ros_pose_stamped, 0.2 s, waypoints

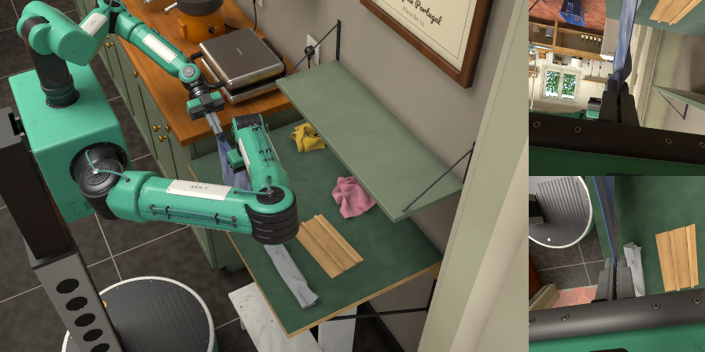R 451 -164 280, 0 13 -99, 100 0 0, 2. L 451 59 280, -1 -93 -37, 100 0 -1, 2. Base. Camera 25 -1251 1504, 28 63 -72, 89 -45 -5
right_pose: {position: {x: 0.4509, y: -0.1640, z: 0.2797}, orientation: {x: -0.707, y: -0.705, z: -0.046, w: 0.047}}
right_gripper: {position: 0.0019}
left_pose: {position: {x: 0.4513, y: 0.0587, z: 0.2796}, orientation: {x: 0.585, y: 0.586, z: -0.399, w: 0.394}}
left_gripper: {position: 0.0019}
base: {forward: 0.0000, left: 0.0000, turn_left: 0.000}

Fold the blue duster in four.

right_pose: {position: {x: 0.4391, y: -0.1617, z: 0.2716}, orientation: {x: -0.706, y: -0.705, z: -0.045, w: 0.047}}
right_gripper: {position: 0.0000}
left_pose: {position: {x: 0.4400, y: 0.0624, z: 0.2715}, orientation: {x: 0.585, y: 0.586, z: -0.399, w: 0.394}}
left_gripper: {position: 0.0000}
base: {forward: 0.0000, left: 0.0001, turn_left: 0.000}
